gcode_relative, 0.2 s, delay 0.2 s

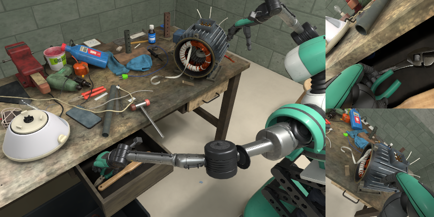R 568 -5 379, 0 0 -100, 100 0 0, 96, tips 15 -12 123, 21 106 124, 4 106 125, -13 107 122, -28 104 102. L 597 701 23, 2 0 -100, -98 -21 -2, 46, tips 15 -26 123, 21 -88 126, 4 -85 125, -13 -81 122, -28 -85 109. Camera -31 958 906, 58 -50 -65, -65 -76 1

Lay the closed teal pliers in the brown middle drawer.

T2 G91 G1 X0.0 Y0.4 Z-2.6 A0.0 B0.0 C0.0 S30.7
T2 M100 (ring) 1.0 6.4 0.0
